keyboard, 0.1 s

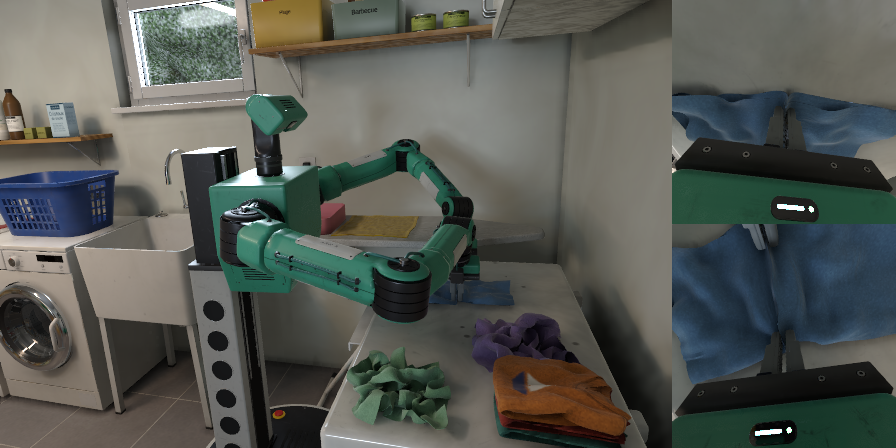R 294 531 1146, 7 96 28, 97 0 -24, 6. L 324 533 1263, -7 97 -25, 97 0 -24, 3. Base. Camera 551, -2 26 97, 100 6 0

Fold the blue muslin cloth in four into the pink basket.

R> r7 w1 x5 L> r7 x3
